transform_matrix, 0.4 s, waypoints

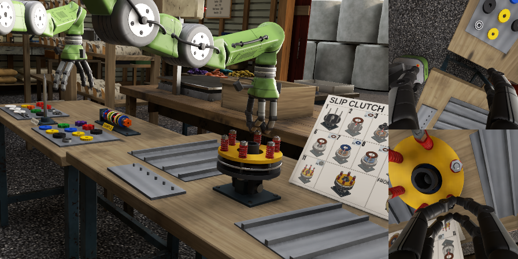R 637 -323 991, 0 0 -100, 63 78 0, 0, tips 21 0 142, 18 10 146, -18 6 147, -18 -7 147. L 621 419 1035, 1 0 -100, 100 9 1, 126, tips 19 74 147, 18 -74 147, -18 -74 146, -18 74 147. Base. Camera -484 -799 1250, 83 51 -22, 54 -84 6
right matrix: -0.780 0.625 -0.002 0.637 0.625 0.780 0.003 -0.323 0.003 0.001 -1.000 0.991; gripper: 0.000; thumb: 0.021 0.000 0.142; index: 0.018 0.010 0.146; middle: -0.018 0.006 0.147; ring: -0.018 -0.007 0.147
left matrix: -0.088 0.996 0.006 0.621 0.996 0.088 -0.004 0.419 -0.004 0.006 -1.000 1.035; gripper: 0.126; thumb: 0.019 0.074 0.147; index: 0.018 -0.074 0.147; middle: -0.018 -0.074 0.146; ring: -0.018 0.074 0.147
base: 0.000 0.000 0.000

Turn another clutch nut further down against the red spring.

right matrix: -0.047 0.999 0.003 0.628 0.999 0.047 -0.005 -0.337 -0.005 0.003 -1.000 0.989; thumb: 0.018 0.015 0.134; index: 0.018 -0.024 0.126; middle: -0.018 -0.029 0.124; ring: -0.018 0.029 0.124
left matrix: -0.088 0.996 0.006 0.623 0.996 0.088 0.000 0.417 -0.001 0.006 -1.000 1.035; thumb: 0.018 0.073 0.148; index: 0.018 -0.073 0.147; middle: -0.018 -0.075 0.146; ring: -0.018 0.075 0.146
base: 0.000 0.000 -0.001
